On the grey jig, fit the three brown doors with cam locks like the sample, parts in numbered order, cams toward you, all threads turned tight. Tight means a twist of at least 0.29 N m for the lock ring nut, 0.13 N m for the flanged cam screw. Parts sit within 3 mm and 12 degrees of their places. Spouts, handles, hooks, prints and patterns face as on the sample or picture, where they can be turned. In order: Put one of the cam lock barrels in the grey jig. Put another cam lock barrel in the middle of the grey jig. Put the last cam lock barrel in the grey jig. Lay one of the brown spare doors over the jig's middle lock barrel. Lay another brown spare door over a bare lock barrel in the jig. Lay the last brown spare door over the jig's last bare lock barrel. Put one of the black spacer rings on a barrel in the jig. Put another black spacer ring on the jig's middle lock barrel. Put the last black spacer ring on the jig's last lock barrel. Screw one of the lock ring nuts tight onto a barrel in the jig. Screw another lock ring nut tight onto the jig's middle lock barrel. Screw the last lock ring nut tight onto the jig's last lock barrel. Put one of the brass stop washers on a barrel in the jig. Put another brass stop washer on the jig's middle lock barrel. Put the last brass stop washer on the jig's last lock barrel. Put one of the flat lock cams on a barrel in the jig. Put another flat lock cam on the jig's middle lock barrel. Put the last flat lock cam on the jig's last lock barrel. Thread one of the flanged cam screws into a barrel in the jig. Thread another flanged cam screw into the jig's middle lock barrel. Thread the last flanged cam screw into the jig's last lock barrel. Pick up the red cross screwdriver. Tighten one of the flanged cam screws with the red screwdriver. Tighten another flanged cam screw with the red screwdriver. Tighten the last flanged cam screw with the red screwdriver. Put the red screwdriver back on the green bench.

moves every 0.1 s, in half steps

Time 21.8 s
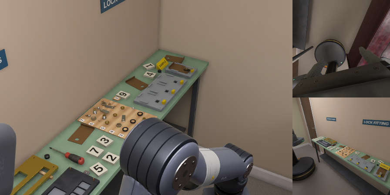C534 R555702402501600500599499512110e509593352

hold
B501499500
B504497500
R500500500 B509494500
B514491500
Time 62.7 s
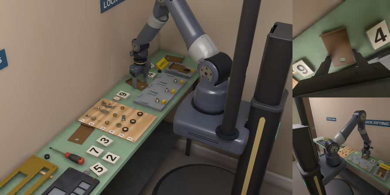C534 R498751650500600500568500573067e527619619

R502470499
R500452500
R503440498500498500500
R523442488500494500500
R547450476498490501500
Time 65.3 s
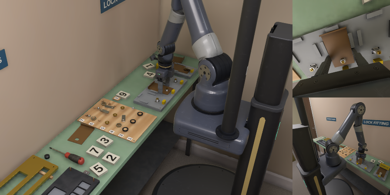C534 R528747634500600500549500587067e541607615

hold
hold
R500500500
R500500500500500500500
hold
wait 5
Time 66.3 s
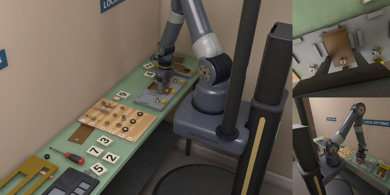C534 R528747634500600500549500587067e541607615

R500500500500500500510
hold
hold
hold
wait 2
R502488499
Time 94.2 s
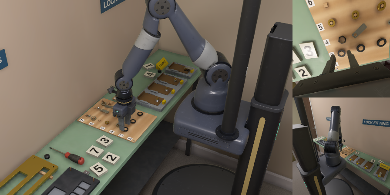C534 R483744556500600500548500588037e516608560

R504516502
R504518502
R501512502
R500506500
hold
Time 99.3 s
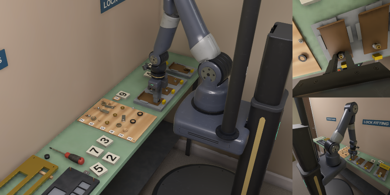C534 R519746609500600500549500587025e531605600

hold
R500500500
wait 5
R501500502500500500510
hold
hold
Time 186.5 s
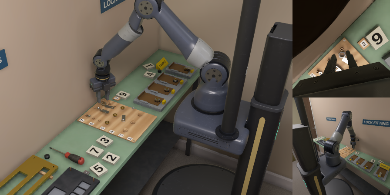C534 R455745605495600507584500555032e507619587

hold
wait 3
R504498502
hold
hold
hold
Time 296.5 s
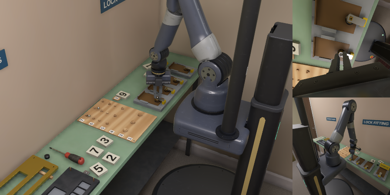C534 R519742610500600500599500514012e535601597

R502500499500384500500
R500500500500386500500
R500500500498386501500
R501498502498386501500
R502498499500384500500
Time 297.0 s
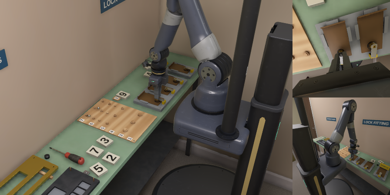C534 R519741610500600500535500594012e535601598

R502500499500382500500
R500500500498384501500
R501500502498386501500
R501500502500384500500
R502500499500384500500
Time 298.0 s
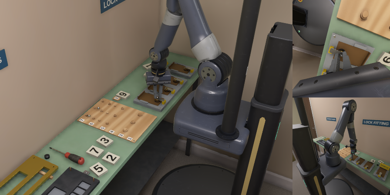C534 R519742610500600500403500476012e535601597

R500502500498402501500
R500500500498446501500
hold
hold
R503500500500500500488
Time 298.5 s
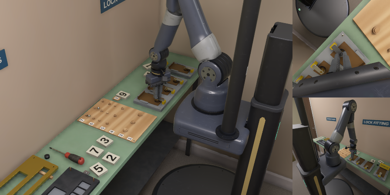C534 R519742610500600500417500445012e535601598

hold
hold
hold
R500500500500504500500
R500500500500536500500
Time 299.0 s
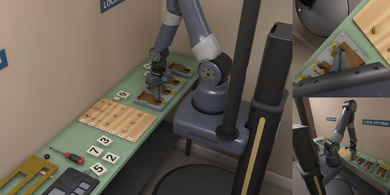C534 R519742610500600500414500448006e535601598

R500502500502578499500
R500502500502600499500
R500502500502608499500
R500502500500608500500
R500502500500608500500
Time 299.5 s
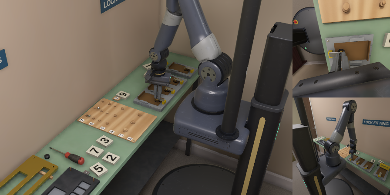C534 R519742610500600500408500539006e535601598

R501502502502608499500
R501502502502606499500
R500502500502608499500
R500502500502608499500
R500502500500608500500
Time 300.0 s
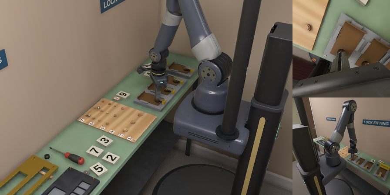C534 R519742610500600500483500599006e535601598

R500502500500608500500
R500502500500608500500
R500502500502606499500
R500502500500586500500
R500502500500554500500
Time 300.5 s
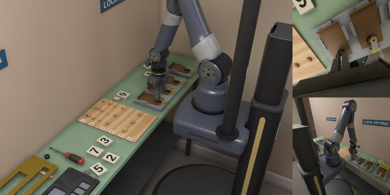C534 R519742610500600500566500576006e535601598

R501502502500540500500
R501502502500536500500
R500502500500536500500
R500502500500538500500
R500502500500560500500
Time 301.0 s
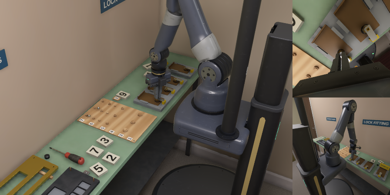C534 R519742610500600500588500547006e535601598

R500502500502588499500
R500502500502602499500
R500502500500608500500
R500502500500608500500
R500502500500610500500
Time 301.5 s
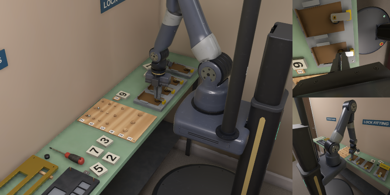C534 R519742610500600500589500455006e535601598

R500502500500608500500
R500502500500608500500
R500502500502608499500
R500502500502608499500
R502502499500608500500
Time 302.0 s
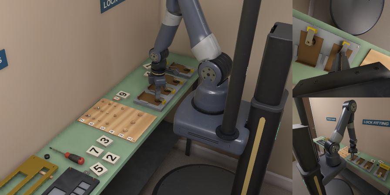C534 R519742610500600500509500400006e534601598

R502502499500604500500
R502502499500572500500
R502502499500530500500
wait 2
R500500500
hold
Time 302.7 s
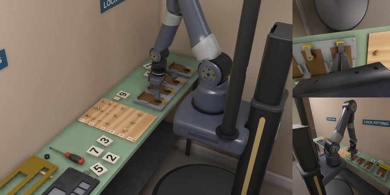C534 R519742610500600500467500405006e535601598

hold
hold
R500500500500500500510
R500500500500500500506
hold
hold
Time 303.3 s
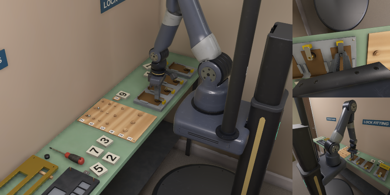C534 R519742610500600500467500405012e534601598

R503498500500490500500
R503498500500448500500
R502498499498406501500
R500498500498388501500
R501498502500384500500
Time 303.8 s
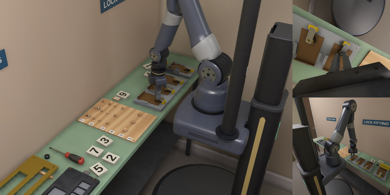C534 R519742610500600500535500406012e535601598

R501500502500382500500
R502500499498386501500
R502500499498386501500
R502500499498382501500
R500500500500382500500
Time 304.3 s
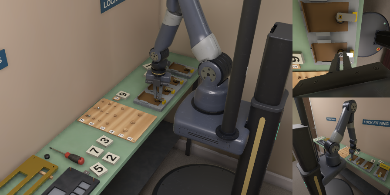C534 R519742610500600500599500488012e535601598

R501498502500386500500
R500498500498384501500
R500500500498384501500
R500500500500384500500
R503500500500384500500
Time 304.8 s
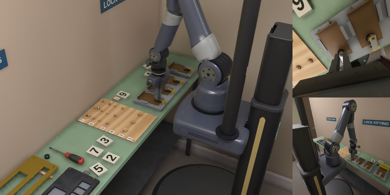C534 R519742610500600500558500582012e535601598

R503500500498384501500
R500500500498384501500
R500498500500384500500
R502498499500386500500
R502500499498386501500
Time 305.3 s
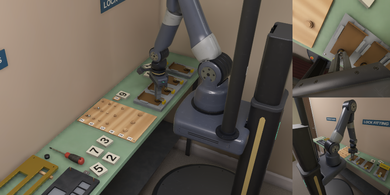C534 R519742610500600500456500590012e535601597

R500500500498382501500
R501500502500382500500
R501498502500382500500
R500500500498384501500
R500500500498386501500
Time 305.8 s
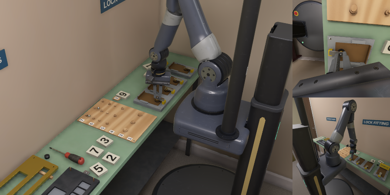C534 R519742610500600500400500502012e535601598

R502500499500382503500
R502502499500394503500
R501502502500436500500
R501500502
hold
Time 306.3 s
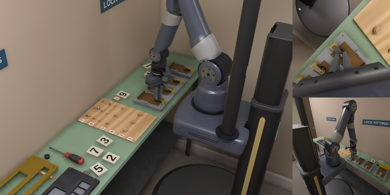C534 R519742610500600500417500445012e534601598

hold
R500500500500500500488
hold
hold
hold
R502500499500510500500
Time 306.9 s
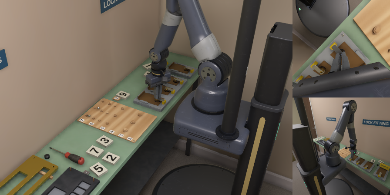C534 R519742610500600500417500444006e534601598

R502500499500550500500
R502500499500588500500
R501502502500602500500
R501502502502606499500
R501502502502606499500
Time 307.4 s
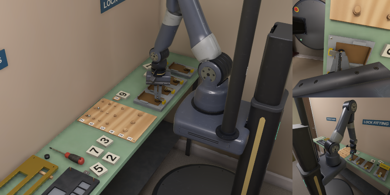C534 R519742610500600500401500516006e534601598

R500502500502606499500
R500502500500608500500
R500502500500610500500
R501502502500608500500
R501502502502608499500
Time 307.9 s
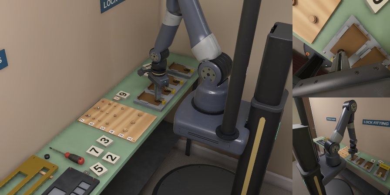C534 R519742610500600500460500592006e535601598

R501500502502608499500
R500500500500606500500
R500502500500606500500
R503502500502606499500
R503502500502608499500
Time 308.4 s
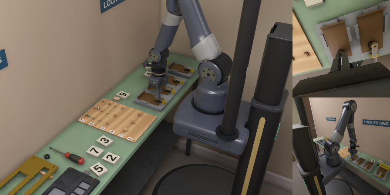C534 R519742610500600500556500583006e534601598

R500502500500608500500
R500502500500606500500
R501502502500606500500
R501502502500608500500
R503502500500608500500
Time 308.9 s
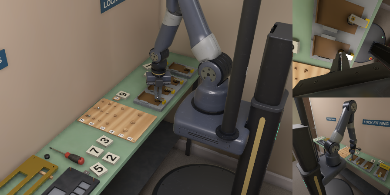C534 R519742610500600500600500498006e534601598

R503502500500608500500
R503502500499608498500
R503502500500608497500
R500502500502608499500
R500502500502606499500
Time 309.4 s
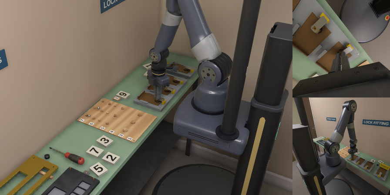C534 R519742610500600500551500414006e534601598

R500502500500606500500
R501502502500606500500
R503502500500598500500
R502502499500560500500
hold
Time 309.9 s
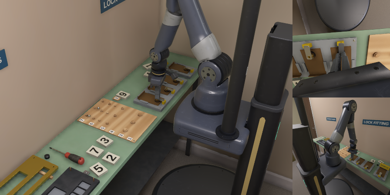C534 R519742610499600500469500405006e534601598

hold
R500500500500500500500
hold
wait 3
R500500500500500500510
R500500500500500500506
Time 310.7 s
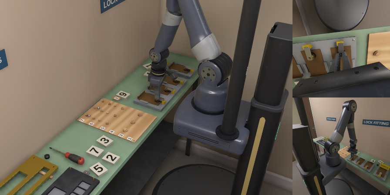C534 R519742610500600500468500405014e534601598

hold
hold
R503498500500478500500
R503496500500432500500
R502496499500398500500
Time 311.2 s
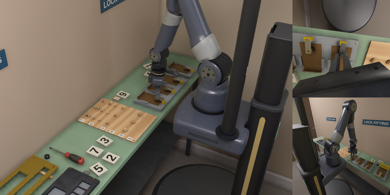C534 R519742610500600500500500400012e535601598

R500498500498388501500
R500500500498382501500
R501500502500382500500
R502500499500386500500
R502500499498386501500
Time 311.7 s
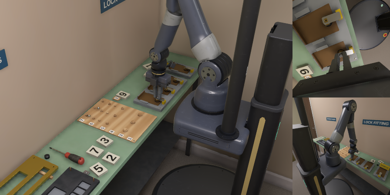C534 R519742610500600500588500453012e535601598

R500498500498386501500
R501498502500384500500
R501500502500384500500
R502500499498386501500
R500500500498384501500
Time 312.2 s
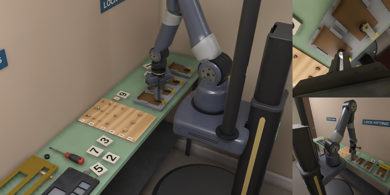C534 R519742610500600500583500555012e535601598

R500500500500384500500
R500500500500384500500
R502498499500384500500
R503498500498386501500
R501500502498386501500
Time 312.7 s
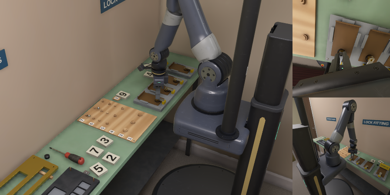C534 R519742610500600500490500599012e535601598

R501500502500386500500
R500500500500384500500
R500500500498386501500
R500500500498386501500
R502498499500384500500
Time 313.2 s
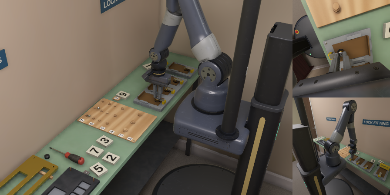C534 R519742610500600500407500538012e535601598

R502498499500386500500
R500500500498386501500
R501502502498384501500
R503502500498404501500
R502500499500450500500
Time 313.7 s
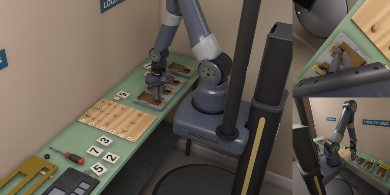C534 R519742610500600500416500446012e534601598

R500500500
hold
hold
R500500500501500502488
hold
